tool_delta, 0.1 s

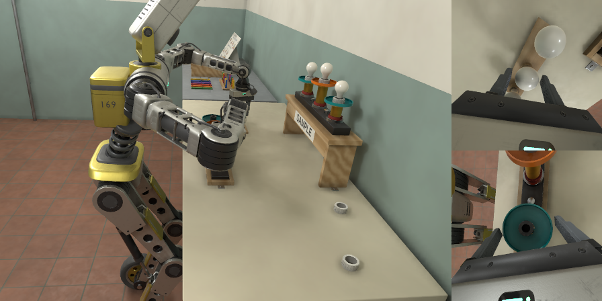R 16 516 1096, -19 86 48, 93 0 37, 110. L 108 556 1587, 0 100 0, -93 0 -37, 59. Base. Camera 618, 3 43 90, 100 -7 0

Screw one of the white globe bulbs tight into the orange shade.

R500500500500500500500 L500500499500500500478 B500500500
